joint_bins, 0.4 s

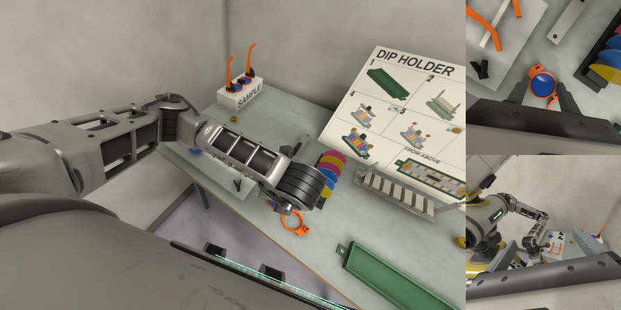R joints 30 59 13 112 -38 86 -51, 323 -229 407, 0 98 -21, 97 5 23, 110. L joints 64 8 -96 114 -134 98 108, 314 -35 22, 31 2 -95, 5 -100 0, 55. Torso joints 399. Base. Head 19 54. Camera 108 24 461, 55 19 -81, 33 -94 0

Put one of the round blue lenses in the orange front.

128 128 128 128 128 128 128 255 129 128 130 130 130 130 128 143 128 128 128 128 128 128
